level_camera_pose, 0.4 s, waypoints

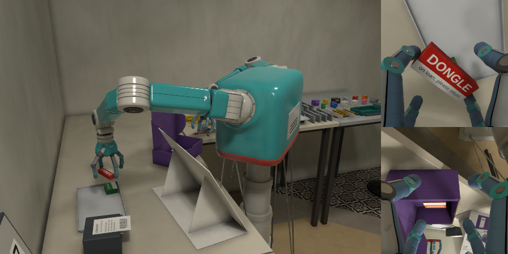R 53 610 1663, -26 85 -46, 32 -38 -87, 80, tips 0 -47 123, 46 0 123, 0 46 123, -47 0 123. L -321 592 1162, -1 100 1, -71 0 -71, 96, tips 0 55 123, 48 0 127, 0 -55 123, -48 0 126. Base. Camera 1538, 0 34 94, 100 1 0
R513653666474585454532462413080t500500500i500500500m500500500r500500500 L420648540499600501429500429096t500500500i500500500m500500500r500500500 B500500500

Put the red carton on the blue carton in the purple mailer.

R513653666474585454532462413079m500500499 L429647566501600501466501406096i497500499r503500499
